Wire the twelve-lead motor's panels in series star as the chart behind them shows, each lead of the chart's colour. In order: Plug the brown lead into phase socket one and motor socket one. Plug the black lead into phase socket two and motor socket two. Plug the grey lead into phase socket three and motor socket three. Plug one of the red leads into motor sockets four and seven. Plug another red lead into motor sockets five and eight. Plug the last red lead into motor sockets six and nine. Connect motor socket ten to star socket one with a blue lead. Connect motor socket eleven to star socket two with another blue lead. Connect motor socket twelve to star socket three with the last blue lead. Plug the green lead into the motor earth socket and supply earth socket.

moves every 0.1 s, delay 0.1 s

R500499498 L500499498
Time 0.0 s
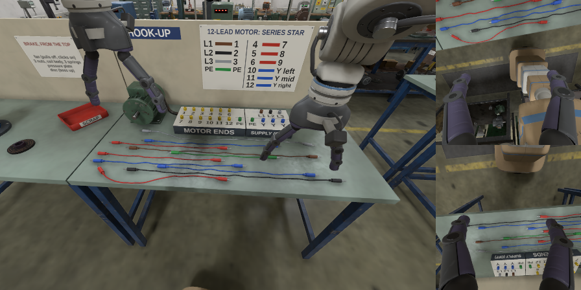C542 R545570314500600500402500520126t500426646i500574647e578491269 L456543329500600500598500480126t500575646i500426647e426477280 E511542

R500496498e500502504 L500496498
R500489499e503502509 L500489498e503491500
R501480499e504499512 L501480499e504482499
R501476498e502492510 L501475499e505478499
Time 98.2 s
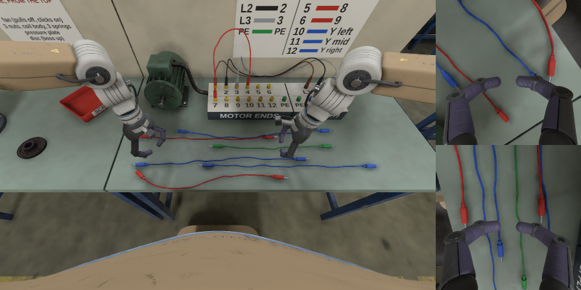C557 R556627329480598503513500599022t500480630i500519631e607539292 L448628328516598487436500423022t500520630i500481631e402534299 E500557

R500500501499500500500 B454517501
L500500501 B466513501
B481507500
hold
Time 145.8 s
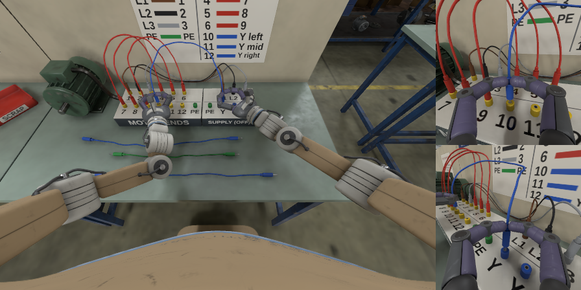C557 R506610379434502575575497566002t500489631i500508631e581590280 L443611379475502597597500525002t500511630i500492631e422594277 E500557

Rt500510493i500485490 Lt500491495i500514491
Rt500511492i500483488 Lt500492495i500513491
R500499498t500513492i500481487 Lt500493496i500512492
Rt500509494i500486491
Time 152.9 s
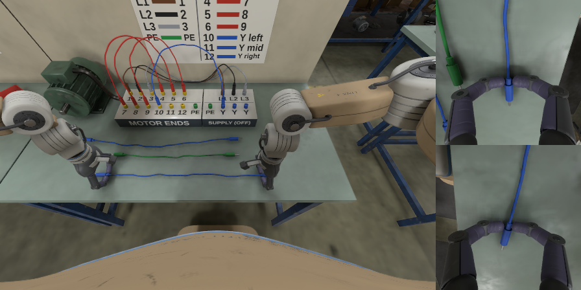C557 R539641308502600501482500598009t500486630i500512631e584547303 L407641311499600501499501400009t500514630i500488631e374543280 E500557

Rt500499500i500499500 Lt500496500i500502500
R501498499t500504497i500492495 L501498499t500497498i500506497
R501494499500500501500t500509493i500485489 L501493499t500493495i500513491
R501487499499500502500t500511492i500483488 L500486499500500498500t500489491i500520485
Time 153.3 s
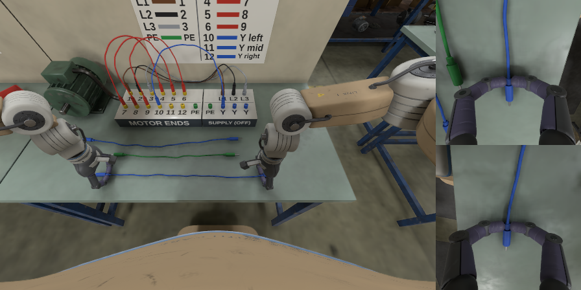C557 R539641308502600500482500598004t500487629i500508630e585547303 L407641311499600501499501400004t500511630i500491631e374542280 E500557

R501478499499500505500t500508495i500489493 L500477499500500495500t500488492
R501471499498500509500t500509496i500486493 L500471499500500491500i500518488
R502469499497500514500t500509495i500486492 L500469498499500486500t500491495i500515492
R502472499497500516500t500511494i500484490 L500472499499500484500t500490494i500517490
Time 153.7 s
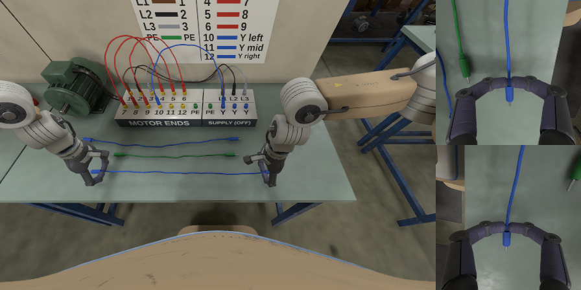C557 R539632308492600498482500598002t500488629i500507629e595542301 L407632310508600501499501400002t500511629i500492629e368538273 E500557

R502482499498500511500t500513492i500481487 L500482500500500489500t500488493i500519488
Rt500514492i500480487 L500492499t500487492i500521486
hold
Lt500488493i500519488
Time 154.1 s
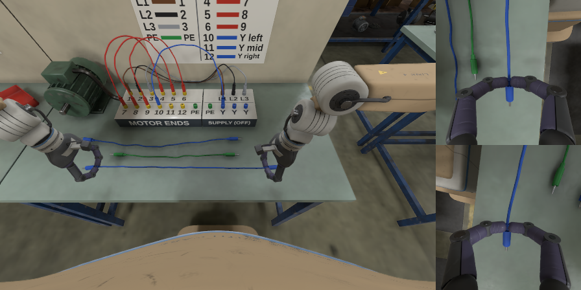C557 R538626308480598496483500598001t500489629i500507629e602541299 L407626311521598500499500400001t500511629i500493629e366537268 E500557

Rt500514491i500479486 Lt500491495i500514492
Lt500494497i500510495
hold
Lt500493496
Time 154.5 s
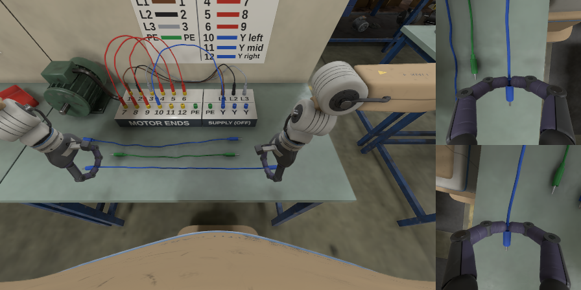C557 R538626308480598496483500598001t500489629i500507630e602541299 L407626310521598500499500400002t500511630i500492630e366537268 E500557

R502496500 L501495500501500499500
R504486503500500501500e504489499 L503483501505499497500
R507475508501501503500e509482497 L505470504510498496500
R511465514502502506500 L509459509515497493500t500492495i500512492
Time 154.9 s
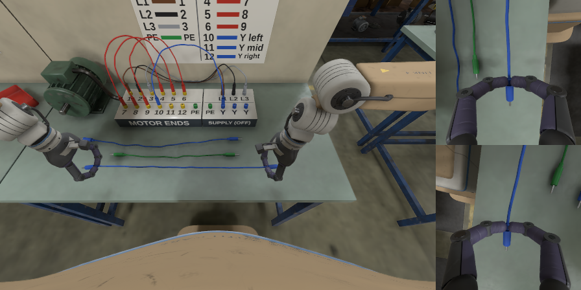C557 R539622309479598496483500599001t500489629i500507630e604537298 L408622311523597505500505400002t500511630i500492631e364535263 E500557

R514459519502503509500 L513453515518496491500t500490494i500515490
R517459524502505511500 L517454520518496489500t500489493i500517489
R518457529502506514500 L520454526518496488500t500487492i500518487
R518460530501508516500 L522457530517496487500t500486491i500520485
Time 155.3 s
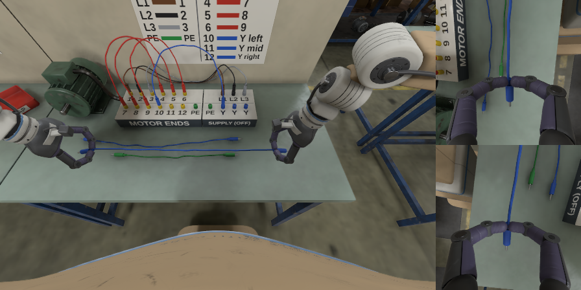C557 R545606319466594501489495599001t500490629i500507630e616531290 L414604319535589529507528404002t500511630i500493630e360534253 E500557

R518462531500510518500 L523459532516495487500t500485490i500522484
R518463534500512519500 L524462534515495487500
R518464536499513520500t500512492i500480486 L525465536513495487500
R518467537498514520500i500481487 L525467538510496487500
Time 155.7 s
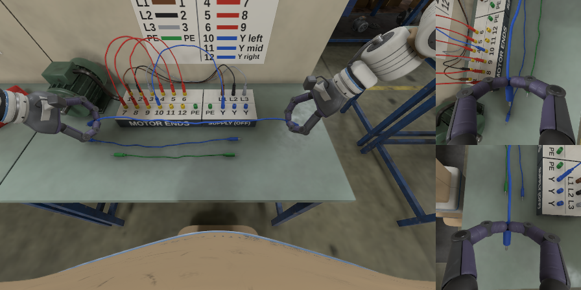C557 R551590333444582508506494600001t500490630i500507631e624531282 L424588334547573549520545413001t500510630i500493630e360533254 E500557

R517470539497516518500t500513491i500479485 L524470539508496488500
R515472542495517517500t500512493i500481488 L524473542506496489500
R512476543494516515500t500511493i500483488 L523476543504495490500
R510479547493516514500t500512492i500481486 L522479547502495490500t500487491i500520486
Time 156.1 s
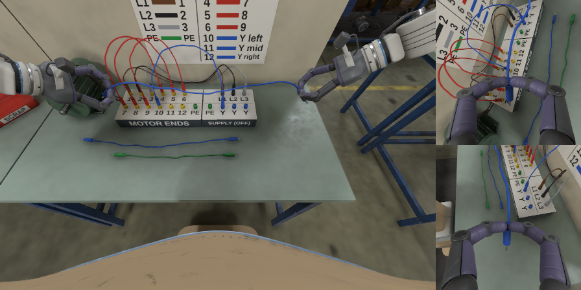C557 R558578350427566519528504596001t500490630i500507631e623532283 L434576351555560559533549419001t500510630i500493630e364533266 E500557

R506483548491516511500t500514490i500479484e471492525 L521485548503494489500t500486491i500522485e519495537
R500490549490515509500i500478483e456490532 L519491549505492487500i500522484
R494495547490513507500e442491536 L517496546508490484500
R487499540492511505500 L515502538510488480500
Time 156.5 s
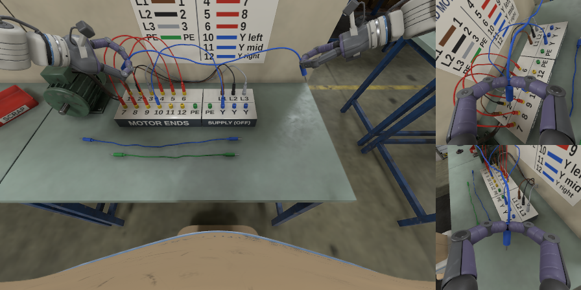C557 R559572371422557526546523586001t500490630i500507631e606528296 L443570372558547566549545425001t500510630i500493630e372533279 E500557

R483503530494510503500 L511507528512486479500
R480505520496510503500e461509515 L509508518512485478500
R478508513497510503500e469511510 L509510512511484478500
R476510509498510503500 L508512508508483479500
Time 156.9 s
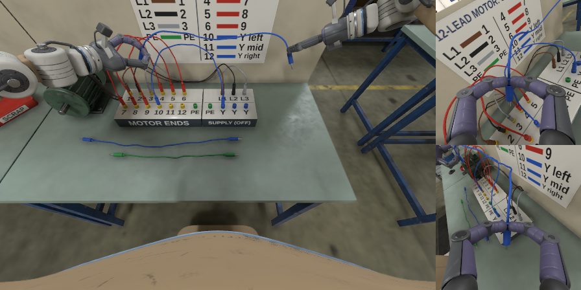C557 R553574383423555532555533577001t500490630i500507631e590530302 L448572384554519582574536443001t500510630i500493630e377548282 E500557

R474513505499509503500t500511493i500483488e495517502 L508514506504482480500
R474514500500508502500t500507496i500488493e514526496 L507514503499482482500
R477511498502508502500t500508495i500487492e522536493 L507514501496483485500
R477510497504509503500t500510493i500484489e519546490 L508514499493481488500
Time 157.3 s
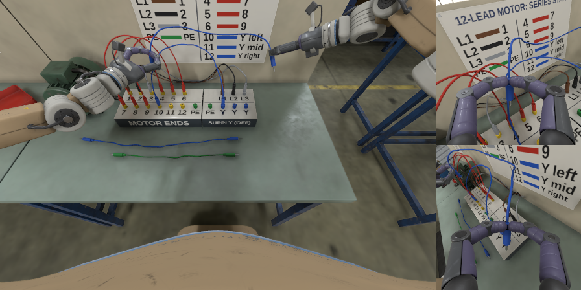C557 R542580387425553541563536569001t500489630i500507631e594540301 L450577387535505594592514465001t500510630i500493631e385561285 E500557

R475513496506509503500t500512492i500482487e513549487 L508516497488479491500
R471518494509509503500t500513491i500480485e506554483 L507519495485478494500
R468521491512509504500t500514490i500478484e499559479 L507522492485478498500e536518513
R469526488517508505500t500515490i500477483e492565471 L507527489489479501500
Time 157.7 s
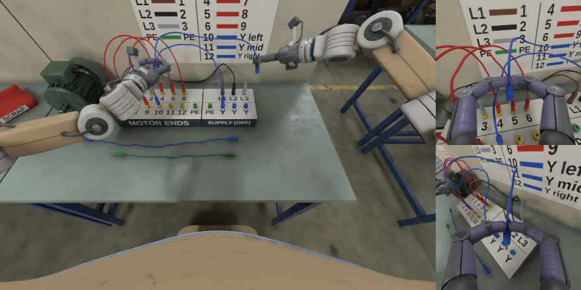C557 R531587386430545555570532564001t500490630i500508631e597563294 L452585386508519598600499492001t500510630i500493631e396568290 E500557

R471530485523506504500e488564465 L508532486495481503500
R478531485526505503500i500477482e487553465 L506532486504485503500
R482531486527503503500 L504531487512490503500
R489526489524502502500 L502525490516495502500
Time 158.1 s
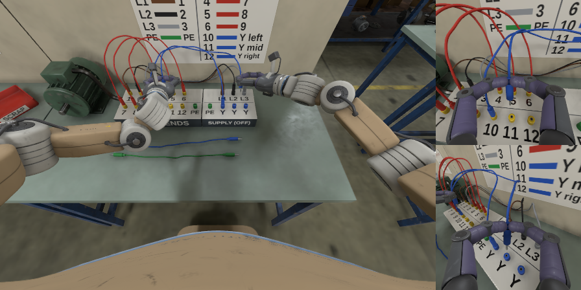C557 R520599381433522571574516565001t500490630i500508632e592586280 L454599381484522596599502516001t500510630i500492631e414572295 E500557

R493521492519501501500 L501518493516498501500
R496513495513500500500t500512491i500479484 L500511495512499501500t500487491i500520485
Rt500511492i500481486 L500504497t500491494i500515490
R499499499t500507495i500487491 Lt500493496i500512493
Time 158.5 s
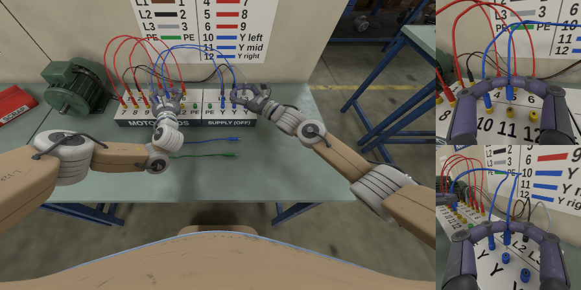C557 R518606379434504575575500566001t500490630i500508632e588591276 L455606379481503598598499519001t500510630i500492631e424579292 E500557

Rt500507496i500488492
hold
hold
hold
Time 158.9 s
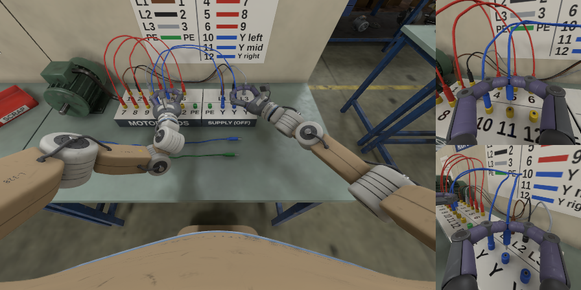C557 R518607379434504575575500566001t500489631i500508632e588591276 L455606379480503598598500520001t500510631i500492632e424579292 E500557

R499497499 L499498498
hold
hold
R500498498
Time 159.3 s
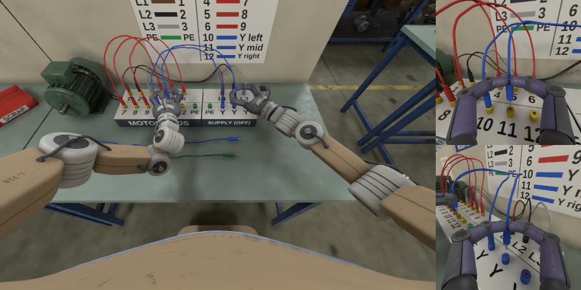C557 R517606379434504575575500566001t500489631i500508632e588591276 L454606379480503598598500520001t500510631i500492632e424579292 E500557

hold
hold
L499498498
hold
hold
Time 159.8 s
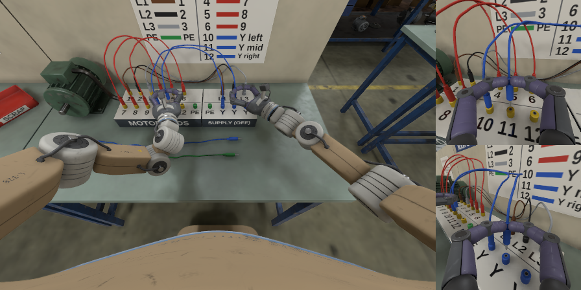C557 R517606379434504575575500566001t500489631i500508632e588591276 L454606379480503598598500520001t500510631i500492632e423579292 E500557

L500498499
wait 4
R501501497501501500500 L500499498
R502503496 L500501499
R501503497 L500502499
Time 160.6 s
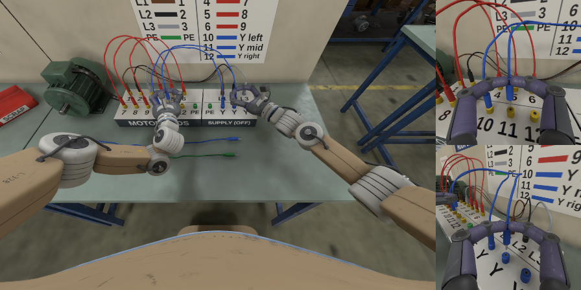C557 R518607379434503575575500566001t500489631i500507632e588591275 L454607379480503598598500520001t500510631i500492632e424579292 E500557

R500502498 L500502499
R500503498 L500503498
R500505499 L500504498
R500506499 L500505498
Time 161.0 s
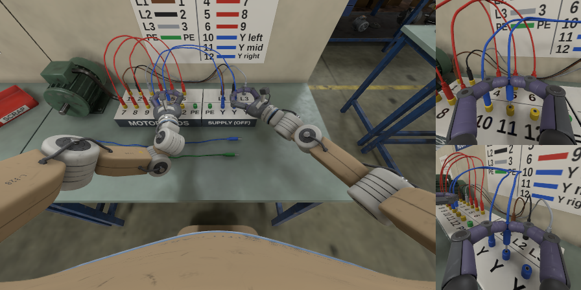C557 R518609379434503575575500566001t500489631i500507632e587592275 L455609379480503598598500520001t500510631i500492632e424580291 E500557

R500505498 L500506498
R501506498 L500506497
R501507498 L500506497
R500508498 L500507497t500492494i500513491
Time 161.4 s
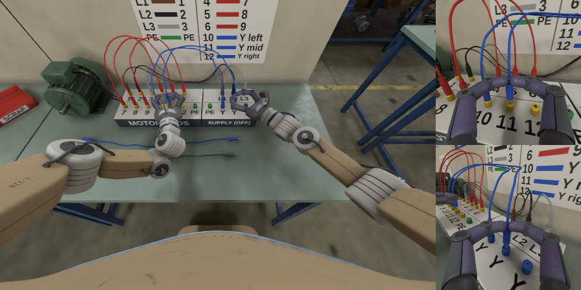C557 R518612379434503575575500566001t500489631i500507632e586592275 L455612379480503598598500520002t500510631i500492632e426582290 E500557

R500508499 L500508498t500492495i500512492
R500510499500500500500t500508494i500487491 L500509498i500513491
R500512498t500510493i500485489 L500510498t500490494i500516490
Rt500511492i500483488 L499508499t500489493i500518488
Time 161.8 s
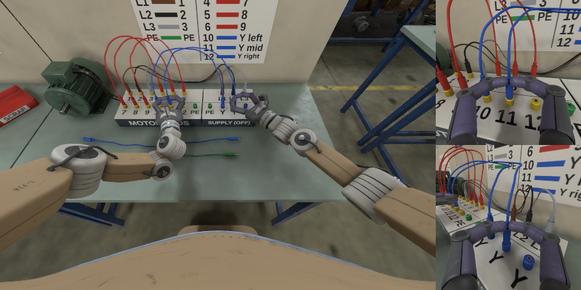C557 R518615379434502575575500566002t500489631i500508631e584592276 L455615379480502598598499520002t500510631i500492632e427584289 E500557

R500508499t500512491i500481486 Lt500488492i500520486
Rt500514490i500479484 Lt500486490i500521484
Rt500515489i500477482 Lt500485489i500523482
R500507499t500512492i500482487 L499506499t500488492i500518487
R500503499t500504498i500493497 L499502499t500496498i500507497
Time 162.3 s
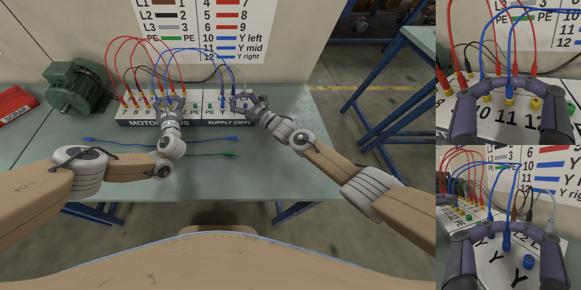C557 R518615380434501575575500566002t500489630i500508631e584592278 L455615380480502598598499520002t500510630i500492632e427584290 E500557

R500499499t500499500i500501500 L499499499t500501500i500499500
R500498499t500496500i500503500 L499498499t500504500i500497500
R501498498t500494500i500506500 L500498497t500506500i500494500
R506497491499498500500t500488501i500514499 L501496489499503503500t500513501i500487499
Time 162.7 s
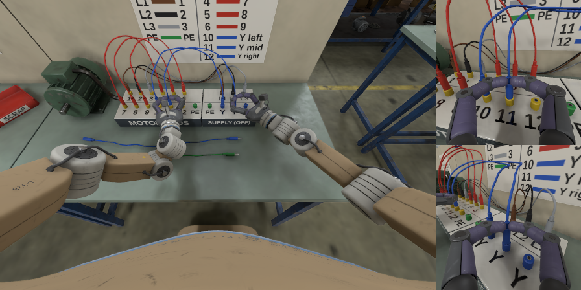C557 R518614379434503575575500566005t500487630i500509631e585592276 L455614379480503598598499520005t500512630i500491632e426584289 E500557

R512495483498494500500t500488501i500510499 L503494479496506506500t500511500i500490499
R515492481496490501500t500496499 L502493476491511511500t500504499i500494499
R514492482494487501500t500502499i500501500 L501492478488515514500t500498499e456481505
R511493485493485500500 L498492481487517516500e451474504
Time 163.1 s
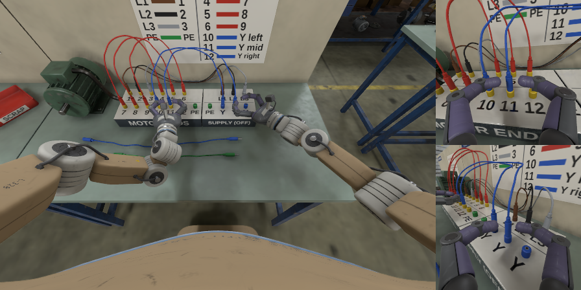C557 R523613373427506568569504573026t500477630i500519631e595590273 L456613372491511599599512508025t500522630i500480631e414579290 E500557

R510494486493484500500 L497492482486518516500e448466502
R509495486493483499500t500501500 L495493483485519516500
R508496485493482499500 L494494483484518516500
R508496485494481498500 L491495482484519516500
